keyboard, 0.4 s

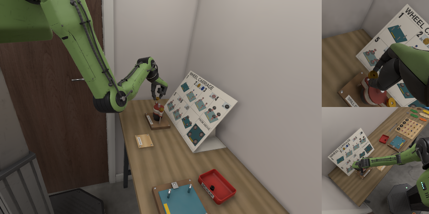R 29 397 844, 0 100 0, 79 0 61, 9, tips 15 31 124, 16 64 125, 6 45 63, -10 42 57. Base. Camera 533, 6 47 88, 99 -12 0

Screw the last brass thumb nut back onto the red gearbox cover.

> a1 f9 q1 x9
